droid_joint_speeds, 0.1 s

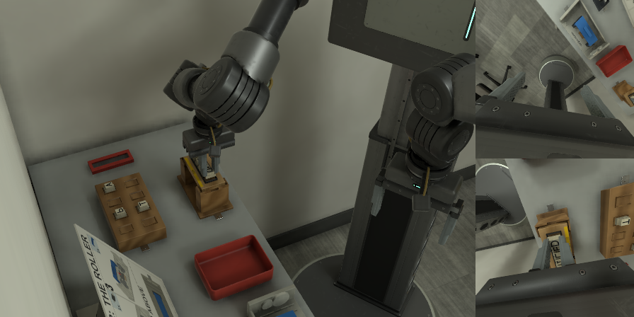R joints 70 -10 133 120 57 -39 107, 261 -377 898, 0 0 -100, 83 -55 0, 18. L joints 99 14 -108 130 -72 -4 -156, 371 112 1120, 0 0 -100, 0 -100 0, 110. Torso joints 945. Base. Camera 1111 214 1905, -62 -38 -68, -53 85 2

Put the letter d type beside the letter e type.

[-0.04, -0.01, 0.01, -0.06, -0.04, -0.01, 0.08, 1.00, 0.00, 0.00, 0.00, 0.00, 0.00, 0.00, 0.00, 0.00, 0.000, 0.000, 0.000, 0.00]
